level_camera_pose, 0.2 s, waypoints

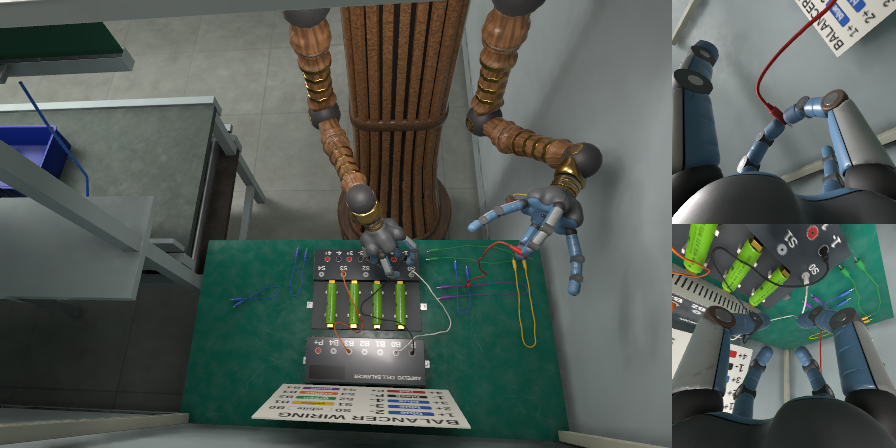R 61 1243 394, 34 87 -37, 94 -35 3, 60, tips 0 -40 179, 40 0 179, 0 40 179, -40 0 179. L 309 869 280, -60 0 -80, -7 100 5, 5, tips 0 13 161, 116 0 177, 1 -11 161, -116 0 176. Base. Camera 1466, -9 92 39, 99 10 0
R515811348534587463594465503060t500500500i500500500m500500500r500500500 L577717320440500420493600505005t500500500i500500500m500500500r500500500 B500500500

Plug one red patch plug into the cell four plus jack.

Rt500501500r501500500 L584716327440500420493600505000t500491492m499516487
